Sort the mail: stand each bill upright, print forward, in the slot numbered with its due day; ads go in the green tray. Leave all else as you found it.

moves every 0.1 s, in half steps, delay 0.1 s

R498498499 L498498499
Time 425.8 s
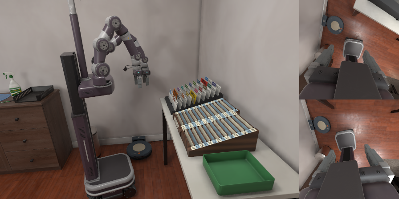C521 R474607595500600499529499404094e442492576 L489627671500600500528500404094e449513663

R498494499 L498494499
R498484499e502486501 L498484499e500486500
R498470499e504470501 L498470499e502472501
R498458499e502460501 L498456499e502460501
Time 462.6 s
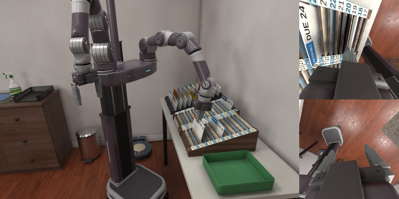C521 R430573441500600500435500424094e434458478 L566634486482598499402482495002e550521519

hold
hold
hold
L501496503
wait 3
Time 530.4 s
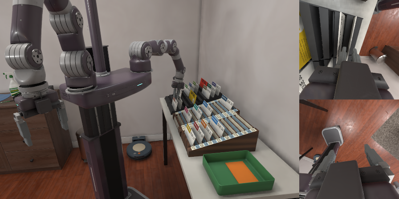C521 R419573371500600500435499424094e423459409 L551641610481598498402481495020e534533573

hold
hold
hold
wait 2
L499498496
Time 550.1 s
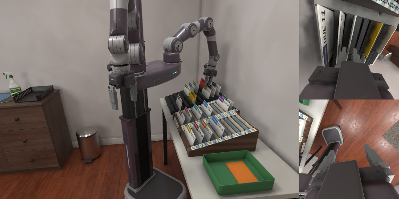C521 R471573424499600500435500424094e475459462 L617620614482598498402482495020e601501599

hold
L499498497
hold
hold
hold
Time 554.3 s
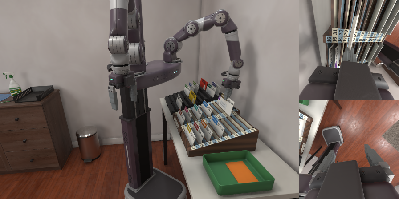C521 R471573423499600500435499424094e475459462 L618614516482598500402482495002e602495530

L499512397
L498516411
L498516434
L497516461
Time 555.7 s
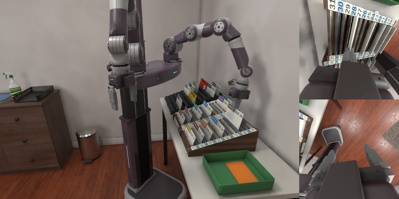C521 R471573423500600500435500424094e475459462 L617620489482598499402482495002e598505514

hold
L497508501
L497520501
L495532503
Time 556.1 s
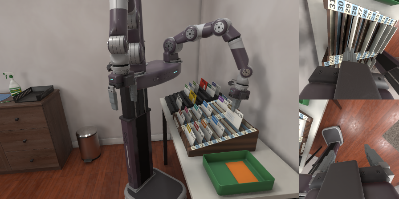C521 R471573423500600500435500424094e475459462 L617621489482598499402482495002e598506514

L491540501
L491542501
L493536502
L493524502
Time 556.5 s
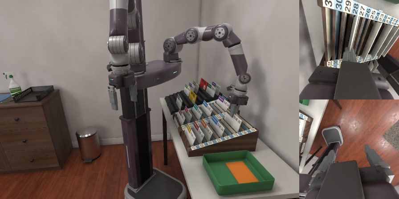C521 R471573423500600500435500424094e475459462 L616630489482598499402482495002e599512512

L496512501498500499510
L497504501500500500509
hold
hold
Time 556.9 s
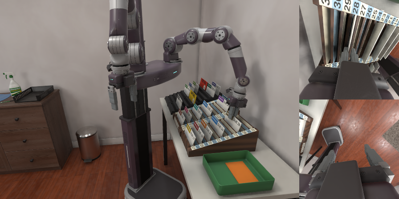C521 R471573423500600500435500424094e475459463 L615632489482598499402482495011e599515512

L501496503
L503484503
L505470506
L504456514
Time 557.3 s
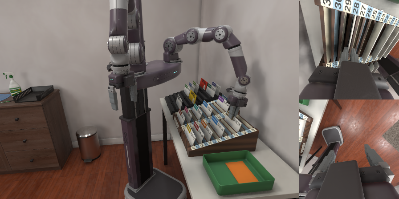C521 R471573423499600500435500424094e475459462 L616630489482598499402482495011e599515512

L506448527498500499509
L503456558
L499470590
L493482609502500501500
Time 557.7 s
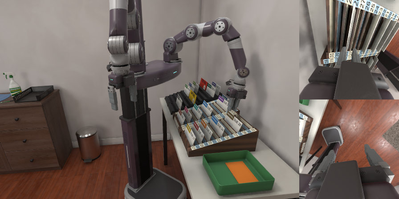C521 R471573423500600500435500424094e475459462 L617621497482598498402482495020e599505517

L491490615
L491494617
L489496616
L489498614
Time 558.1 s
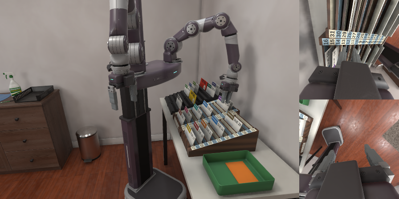C521 R471573424500600500435500424094e475459462 L615619521482598498402482495020e603498531

L489500616
L489498616
L489498614
L489498614
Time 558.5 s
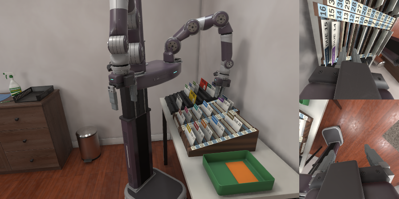C521 R471573423500600500435500424094e475459462 L614619545482598498402482495020e607495547

L489500614
L491500615
L492498613
L490498612
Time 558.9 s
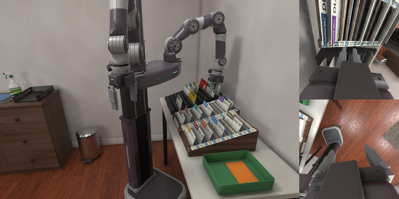C521 R471573424500600500435500424094e475459462 L612619569482598498402482495020e607495567

L492498613
L492500613
L491500615
L491498615
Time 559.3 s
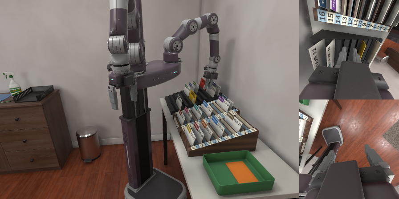C521 R471573424500600500435500424094e475459462 L610619593482598498402482495020e603495585

L493498615
L491500615
L492500613
L491498615
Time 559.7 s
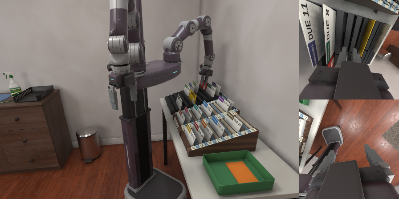C521 R471573424500600500435500424094e475459462 L608619617482598498402482495020e597498601

L491500615
L491502615
L492504613
L492508600
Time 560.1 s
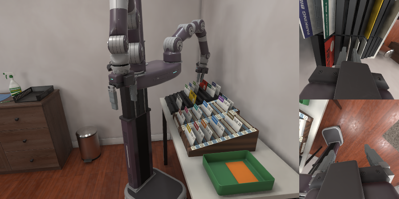C521 R471573424500600500435500424094e475459462 L607619641482598498402482495020e591504613

L491512583
L493514555
L495514530
L496508511
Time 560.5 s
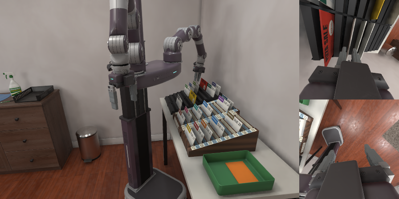C521 R471573424500600500435500424094e475459462 L605622656482598498402482495020e587512621

hold
hold
hold
hold
hold
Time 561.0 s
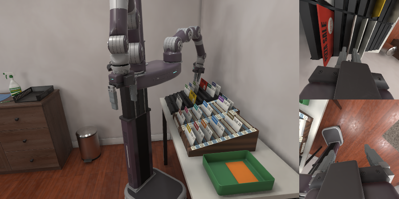C521 R471573424500600500435499424094e475459462 L605623658482598499402482495020e587514622

L499498496
hold
hold
hold
L497512497
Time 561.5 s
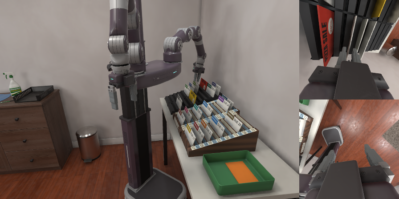C521 R471573424500600500435499424094e475459462 L605623657482598499402482495020e587514622

L493528496
L490534497
L490532497
L494522498
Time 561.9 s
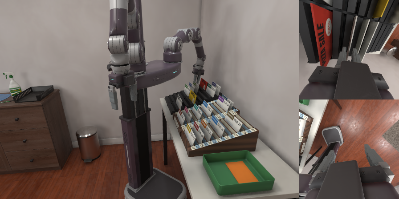C521 R471573424500600500435499424094e475459462 L604628657482598499402482495020e587518623

L496512499
hold
hold
L499496497500500500480
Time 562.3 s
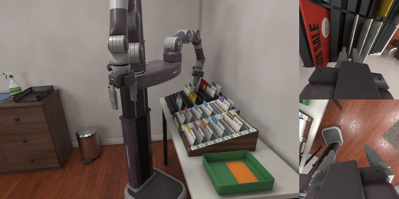C521 R471573424500600500435499424094e475459462 L603631657482598499402482495020e587521623

hold
L499498497
hold
L499496497
L503484499
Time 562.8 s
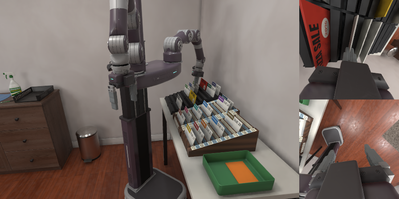C521 R471573424500600500435499424094e475459462 L603631657482598499402482495002e587520623

L504468499
L509440499
L513418492
L513414471
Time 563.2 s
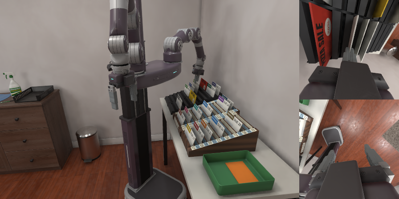C521 R471573424499600500435499424094e475459462 L604625657482598499402482495002e587515622

L507426444
L501446416
L495466396
L492484384
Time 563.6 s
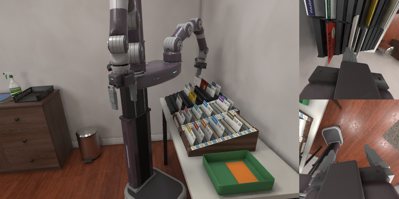C521 R471573424499600500435499424094e475459462 L606609647482598500402482495002e587499615

L489494381
L487500381
L487502383
L487502383
